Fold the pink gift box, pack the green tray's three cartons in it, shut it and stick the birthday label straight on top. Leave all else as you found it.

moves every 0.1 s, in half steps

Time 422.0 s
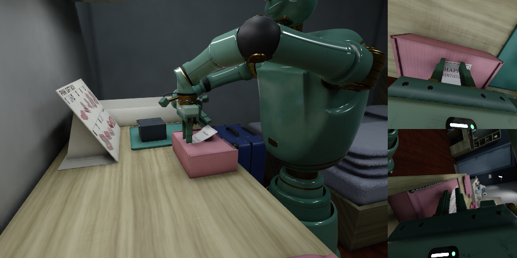C518 R513560455552531420508406468015e516536562 L494571437498600499472500596034e534492380

R490454522500500500515 L501502497
R493454523 L502490499
R491464531 L508478502
R495478522 L535480516
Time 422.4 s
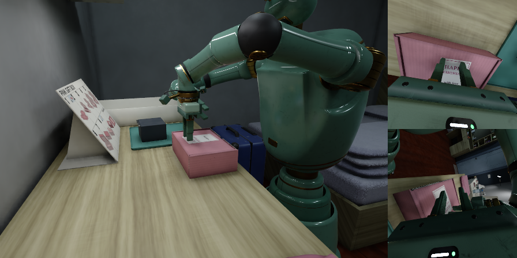C518 R511551460551531420508406468030e517531567 L495568437498600499472500596034e535491380

R500490507 L561494526
L548508518
L520518506
L507518503501500497500
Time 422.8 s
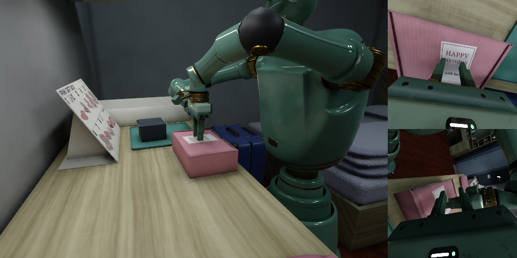C518 R511551461552531420508406468030e518530568 L503571440498600499472500596034e536488380

L501512502
L500506500
L502502499
L503490501
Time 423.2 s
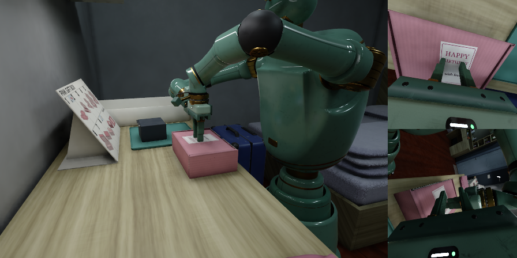C518 R511551461552531420508406468030e518530568 L503571440499600499472500596034e535489380

L508478502
L537480510
L560494518
L546510514
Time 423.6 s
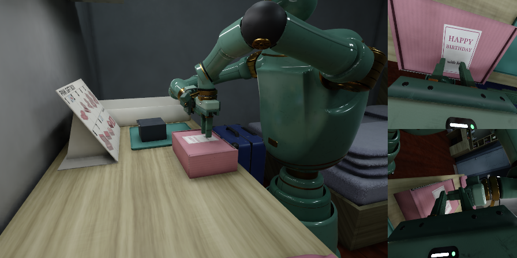C518 R511551461552531420508406468030e518530568 L512569443498600499472500596034e537485380

L519518505
L505518501
L503512501
L503506501
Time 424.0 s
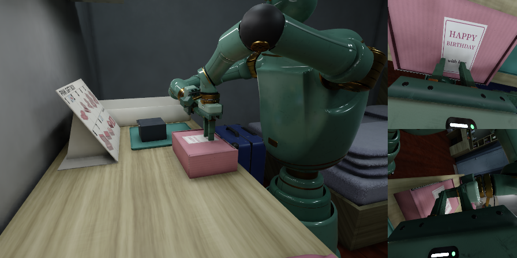C518 R511551461552531420508406468030e518530568 L513572443498600499472500596034e536486380

hold
hold
L498468485500500500516
L492432467499500503500
L484432442500500507500
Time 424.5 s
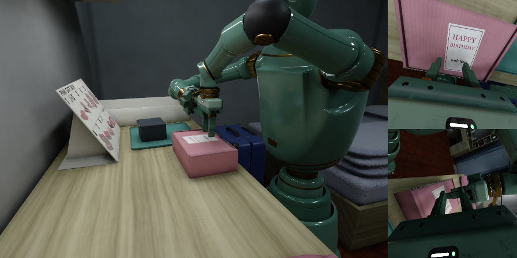C518 R511551461552531420508406468030e518530568 L512565440497600499472500596050e539482377

L476452418500500507500
L474462408497500507500
L473462406496500509500
L474462411496500509500
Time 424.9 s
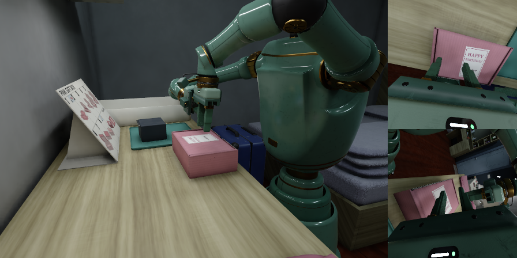C518 R511551461552531420508406468030e518530568 L506555421491600498472499596050e548478362

L476464414496500509500
L487480447
L496492481
hold
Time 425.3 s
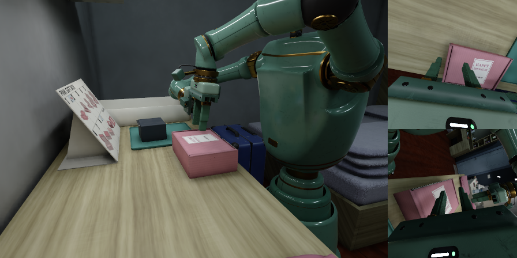C518 R511551461552531420508406468030e518530568 L502550408487599497472500596050e554478355

hold
hold
hold
hold
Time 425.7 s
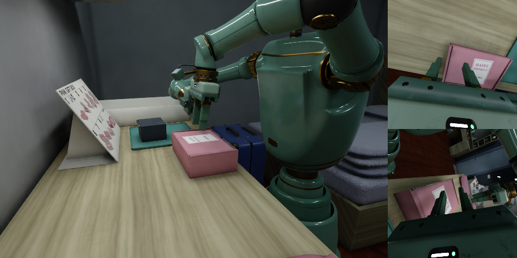C518 R511551461552531420508406468030e518530568 L502550409487599496472500596050e554478355

hold
hold
hold
hold
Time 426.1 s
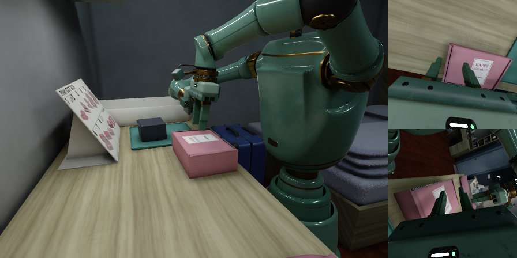C518 R511551461552531420508406468030e518530568 L502550409487599496472500596050e554478355

hold
hold
hold
hold
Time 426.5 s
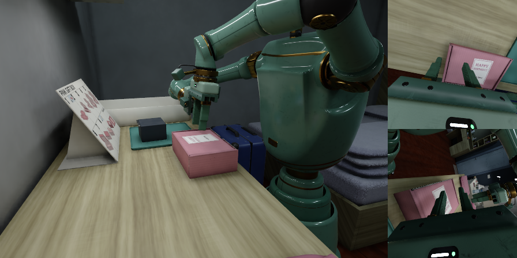C518 R511551461552531420508406468030e518530568 L502550409487599496472500596050e554478355

done
